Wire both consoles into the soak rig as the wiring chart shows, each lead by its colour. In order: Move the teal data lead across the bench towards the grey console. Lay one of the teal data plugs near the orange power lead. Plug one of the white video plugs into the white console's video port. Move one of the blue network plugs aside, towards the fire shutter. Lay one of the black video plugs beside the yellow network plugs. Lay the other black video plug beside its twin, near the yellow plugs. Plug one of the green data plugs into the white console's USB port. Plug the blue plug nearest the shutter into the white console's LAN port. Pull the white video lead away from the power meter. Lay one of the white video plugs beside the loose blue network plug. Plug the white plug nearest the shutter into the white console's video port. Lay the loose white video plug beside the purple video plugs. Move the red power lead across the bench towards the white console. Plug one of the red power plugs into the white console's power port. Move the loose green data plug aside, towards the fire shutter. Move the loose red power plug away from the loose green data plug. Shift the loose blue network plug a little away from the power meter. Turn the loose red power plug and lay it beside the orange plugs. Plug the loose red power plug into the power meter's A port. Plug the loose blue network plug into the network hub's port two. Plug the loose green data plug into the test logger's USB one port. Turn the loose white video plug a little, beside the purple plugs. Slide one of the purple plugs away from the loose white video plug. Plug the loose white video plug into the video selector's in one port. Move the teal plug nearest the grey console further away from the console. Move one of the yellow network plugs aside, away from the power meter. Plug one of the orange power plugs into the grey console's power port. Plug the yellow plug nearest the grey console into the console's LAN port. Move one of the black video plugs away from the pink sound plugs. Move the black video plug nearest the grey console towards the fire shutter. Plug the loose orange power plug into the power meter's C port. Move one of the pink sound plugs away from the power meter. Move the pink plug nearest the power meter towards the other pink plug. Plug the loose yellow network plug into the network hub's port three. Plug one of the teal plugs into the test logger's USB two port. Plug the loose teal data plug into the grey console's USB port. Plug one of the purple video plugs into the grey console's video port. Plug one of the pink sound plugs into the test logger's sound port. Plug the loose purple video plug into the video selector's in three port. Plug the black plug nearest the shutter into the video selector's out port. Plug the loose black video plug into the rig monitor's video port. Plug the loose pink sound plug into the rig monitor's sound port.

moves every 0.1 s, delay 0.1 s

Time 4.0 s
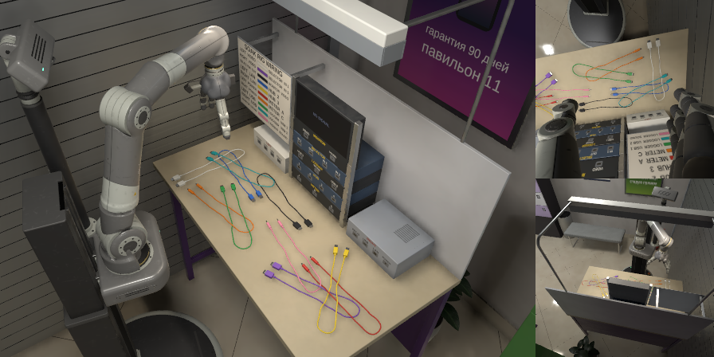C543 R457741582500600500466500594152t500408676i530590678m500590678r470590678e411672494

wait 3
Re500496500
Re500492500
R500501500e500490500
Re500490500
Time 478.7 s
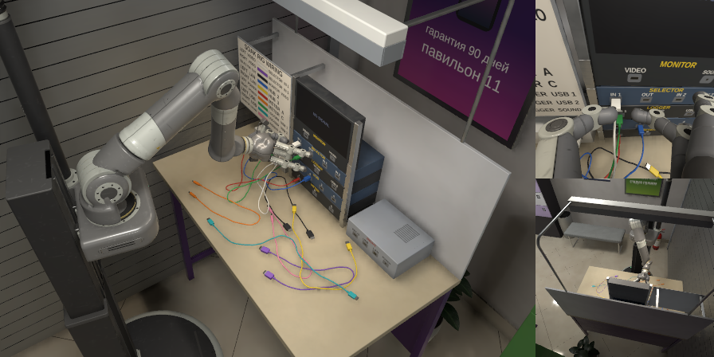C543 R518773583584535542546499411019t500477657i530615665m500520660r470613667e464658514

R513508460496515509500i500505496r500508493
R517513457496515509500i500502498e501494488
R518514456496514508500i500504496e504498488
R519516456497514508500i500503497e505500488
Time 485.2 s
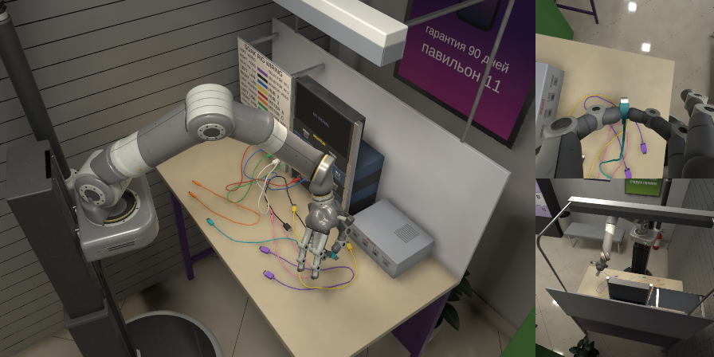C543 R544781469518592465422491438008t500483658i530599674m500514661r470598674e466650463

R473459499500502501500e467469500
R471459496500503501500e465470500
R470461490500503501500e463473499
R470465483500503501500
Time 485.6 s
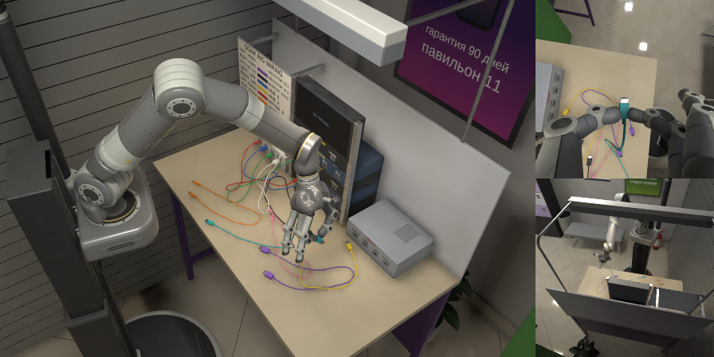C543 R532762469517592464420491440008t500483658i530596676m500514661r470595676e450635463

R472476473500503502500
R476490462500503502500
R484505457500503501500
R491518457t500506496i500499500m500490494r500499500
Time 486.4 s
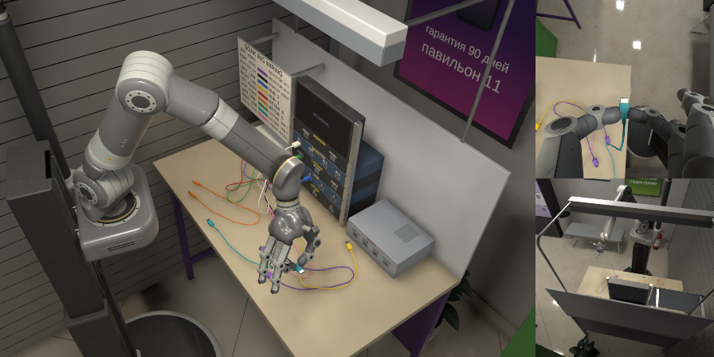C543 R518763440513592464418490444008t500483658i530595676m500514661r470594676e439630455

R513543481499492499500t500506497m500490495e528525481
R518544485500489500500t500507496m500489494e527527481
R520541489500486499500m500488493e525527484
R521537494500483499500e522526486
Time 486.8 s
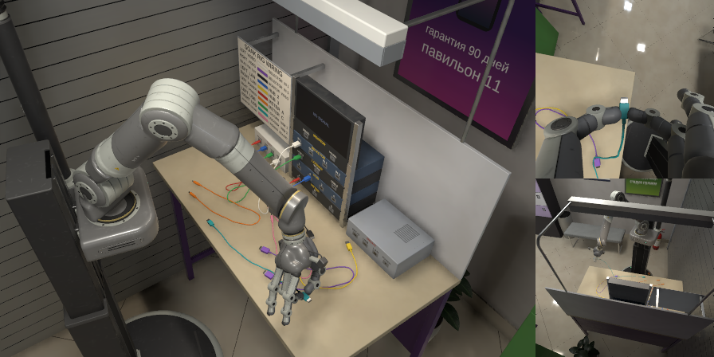C543 R523782430517592465425489435008t500483658i530595676m500514661r470595676e451641446

R521533498500482499500e519525488
R522530501500482499500
R523528504500482499500
R524527506500481499500
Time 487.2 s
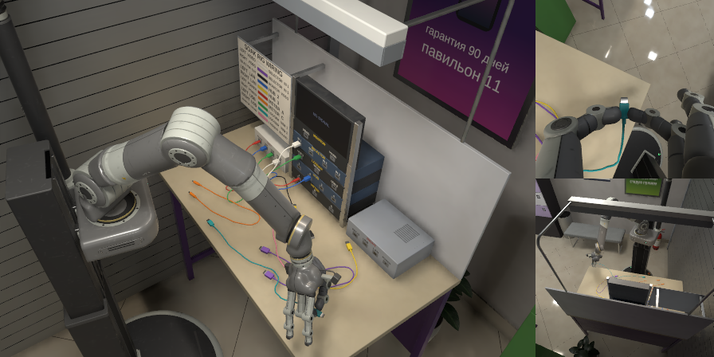C543 R533798429525592471444489418008t500483658i530595676m500514661r470595676e460652440

R526529508500481499500
R528531511500482499500
R531532514500483499500
R532533517500484499500e518538494
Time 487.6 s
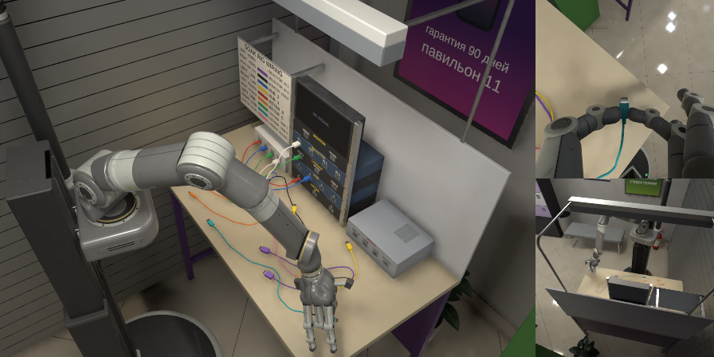C543 R544811432532592479469489405008t500483658i530595676m500514661r470595676e468665436

R532532519500487499500e517540496
R531530518500490499500e515537501
R527526515500493499500
R522521511501496499500
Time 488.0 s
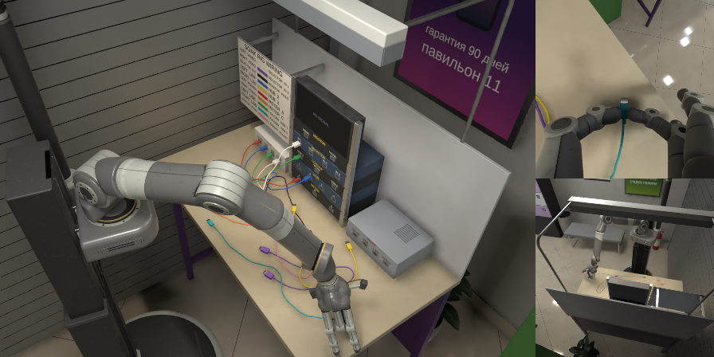C543 R557826439535592486489489401008t500483658i530595676m500514661r470595676e475683435

R515513506
R507507503500499499500
hold
hold
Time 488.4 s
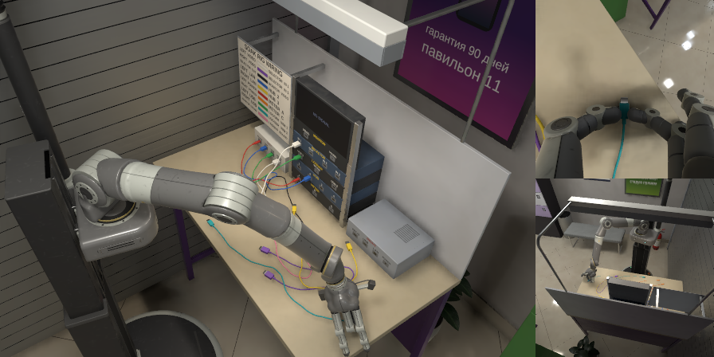C543 R563831442536592485492488401008t500483658i530595676m500514661r470601673e479691437

hold
R500500500500500500500
hold
hold
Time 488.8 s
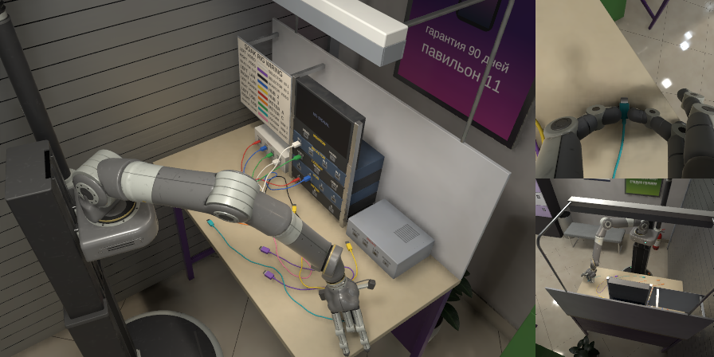C543 R563831442535592483491486401008t500483658i530595676m500514661r470600674e479690438

hold
hold
hold
R500500500500500500500
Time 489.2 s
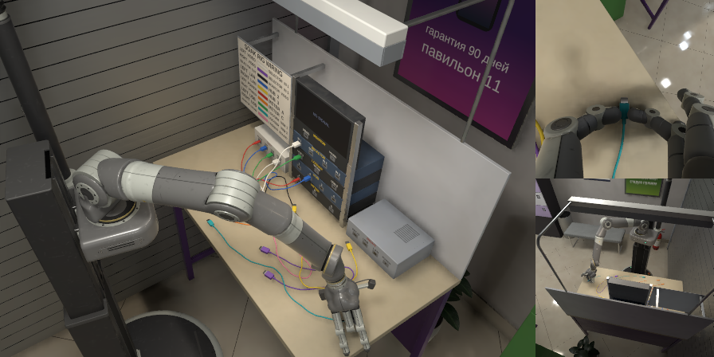C543 R563831442535592484491486401008t500483658i530595676m500514661r470599674e479690438

hold
hold
hold
R500500500500500500500
hold
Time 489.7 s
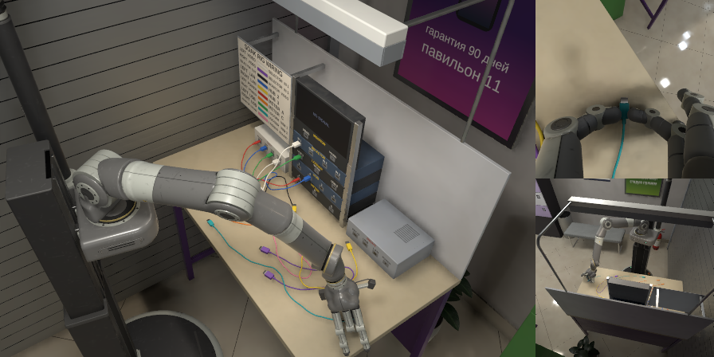C543 R563831442535592483492485402008t500483658i530595676m500514661r470598675e479690438

hold
hold
hold
Rt500504498m500494497r500498501
Rt500500499m500499500r500501500
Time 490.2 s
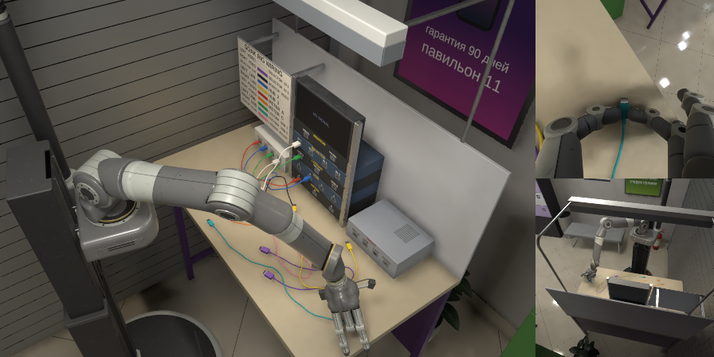C543 R563831442535592482492484402008t500483658i530595676m500514661r470598675e479690439

Rt500498500m500502500r500501500
Rt500497500m500503500r500499500
Rt500495500m500505500r500499500
Ri500509496m500506500r500505497
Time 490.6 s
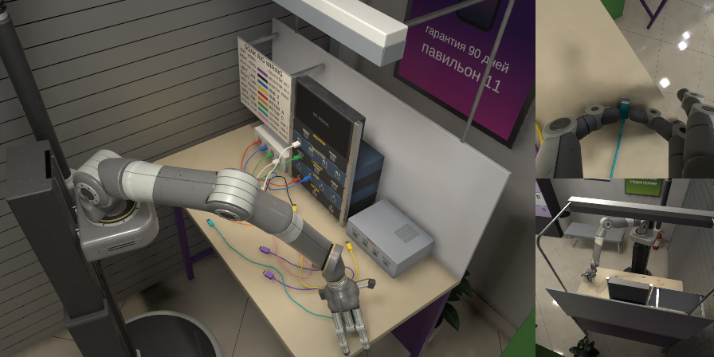C543 R563831442535592483492485402012t500481658i530595676m500516661r470599675e479690439

Ri500517491m500504499r500513492
Ri500520488r500522486
Ri500518487r500519487
Ri500513490r500512491
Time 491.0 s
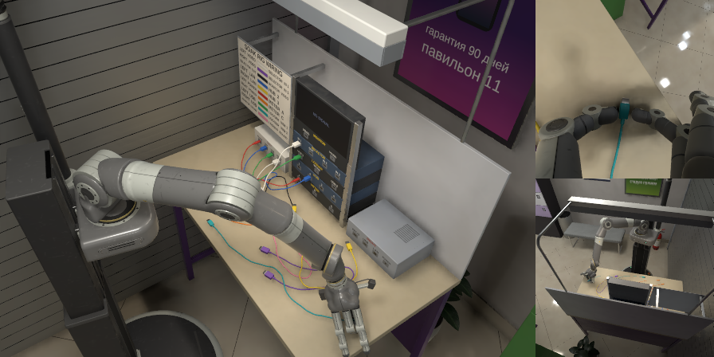C543 R563831442535592483492485402020t500478657i530613667m500521660r470616664e479690439

Ri500509493
Rr500503498
Ri500502498
hold
Ri500501499r500501499
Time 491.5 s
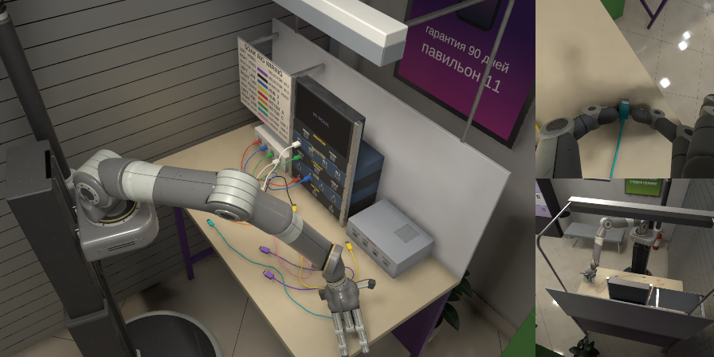C543 R563831442535592483492485402020t500477657i530624657m500521660r470624658e479690439

R501501501i500504497
R503502504502500499500
R504500504i500502498r500502498
R502496502501500500500
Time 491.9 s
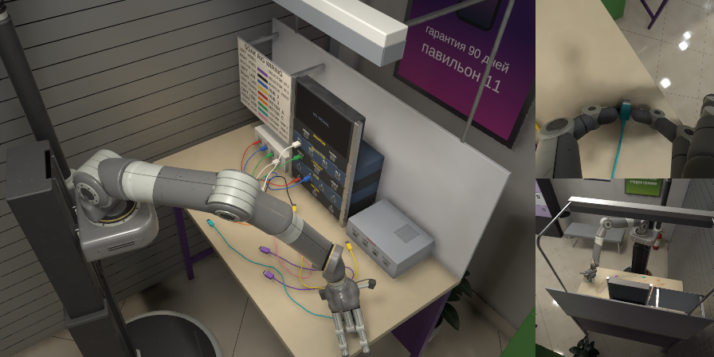C543 R564832443535592484491486401020t500477657i530624657m500521660r470623659e479691438

R500490501
R499484500
R500485499
R500493500
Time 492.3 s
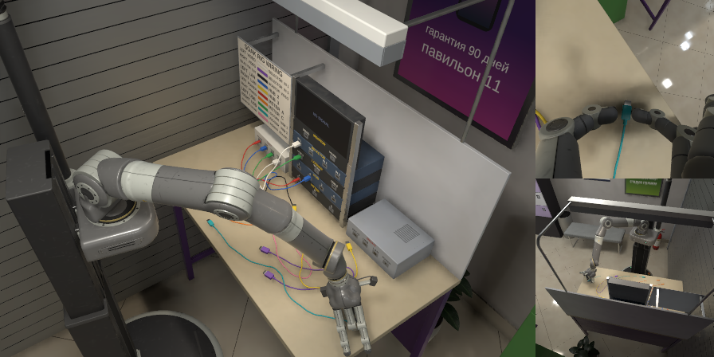C543 R564827443536592485491487401020t500477658i530625656m500521660r470623659e478688438

hold
hold
hold
R497487500t500499500m500501500
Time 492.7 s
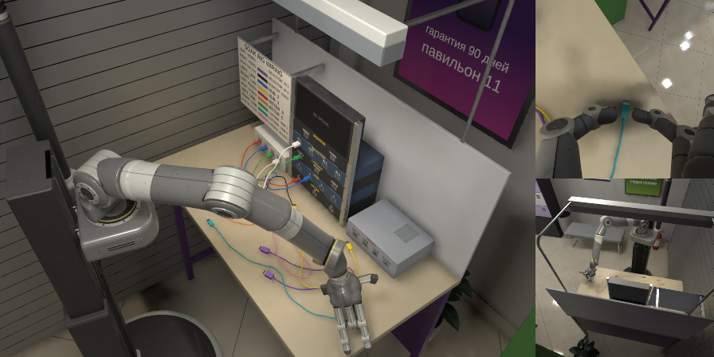C543 R564826443535592485491487401020t500477658i530625656m500521660r470623659e478687437

R493474499500499500500
R485470498501493500500
R478475496503488501500
R476482495504484501500
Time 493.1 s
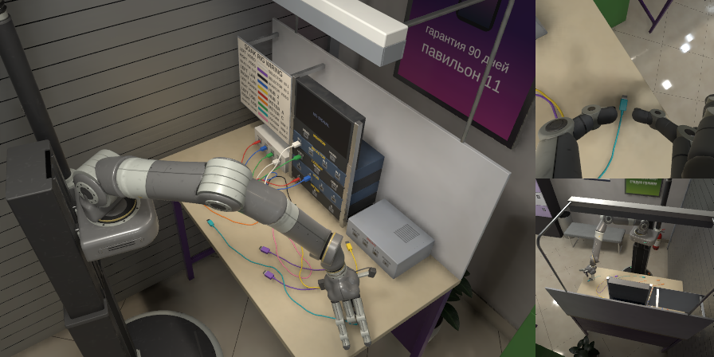C543 R561817443536592487496487401022t500476657i530625656m500522660r470623659e474678435

R476489495504482501500
R474493496504482501500
R471495496504483502500
R468496495503482502500
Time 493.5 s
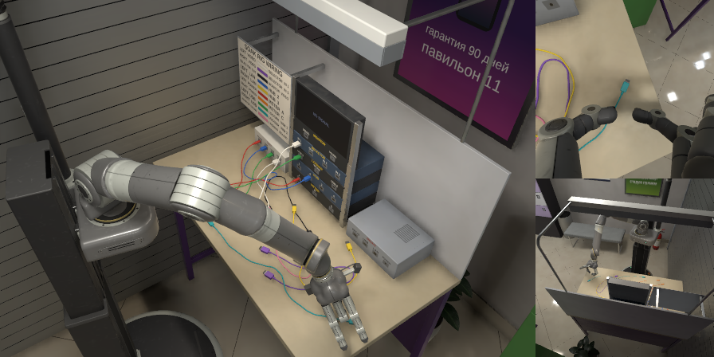C543 R550811442537593501521492403022t500476658i530625656m500522660r470623659e462673421

R466498495503482502500
R467499496504482502500
R469500497504482503500
R472500499503482503500
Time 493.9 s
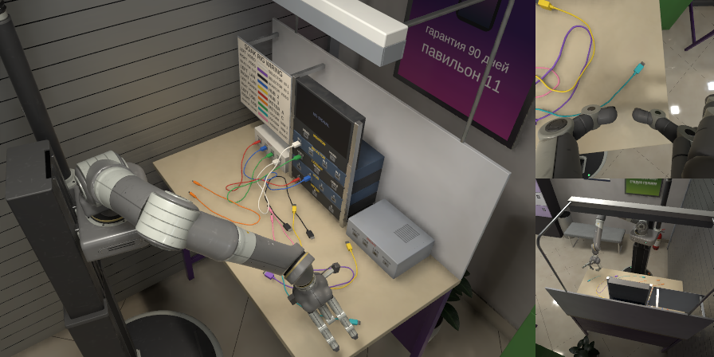C543 R536809440532594514547497412022t500476658i530625656m500522660r470623659e447676404

R475500501503482503500
R478499502503483504500
R481499502503483504500
R485499504503482503500
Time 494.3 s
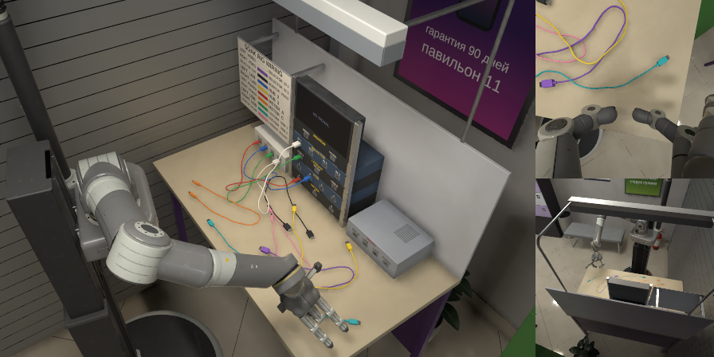C543 R524809440523594525569502428022t500476658i530625656m500522660r470623659e435685393

R487500506502482504500
R489500507501482504500
R493500508501482504500
R496499510501483504500
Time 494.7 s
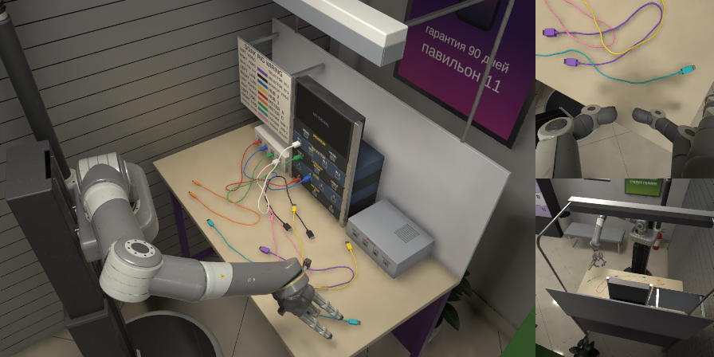C543 R518809443510594532586508450022t500476658i530625656m500522660r470623659e432692389

R497499512500483504500
R500499514500482504500
R503499516500482504500
R504500519499483504500
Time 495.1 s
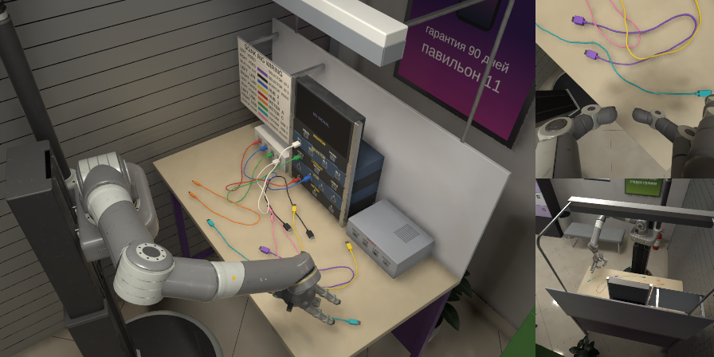C543 R516808448496594534596513475022t500476658i530625656m500522660r470623659e438697391

R506500521499483503500
R509499523499483503500
R512499525498482503500
R515499528498482503500
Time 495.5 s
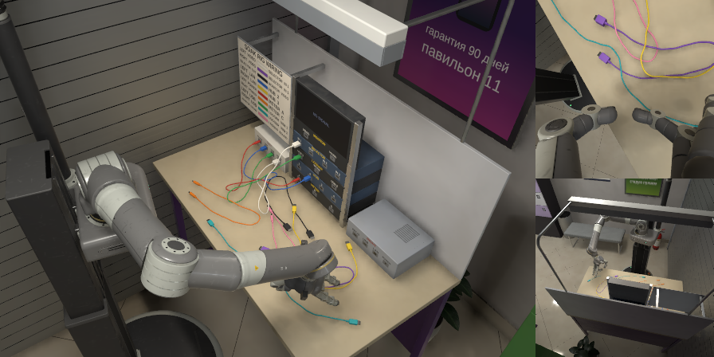C543 R518808457483594530598518501022t500476658i530625656m500522660r470623659e450700398

R516498530498483503500
R518498532498483503500
R519499533498482503500
R520500533497482502500e531519539
